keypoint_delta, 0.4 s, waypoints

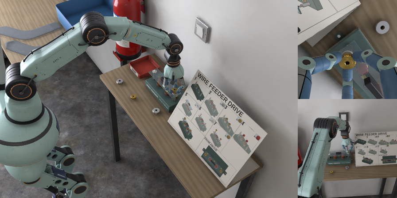R 130 1235 1209, 9 99 -8, -80 12 59, 20, tips 0 -18 146, 16 8 146, -15 9 146. Base. Camera 1361, 0 73 68, 100 -1 0

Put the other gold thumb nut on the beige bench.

R507498493480506534494498489t500513494i483490491m515491492 B500500500
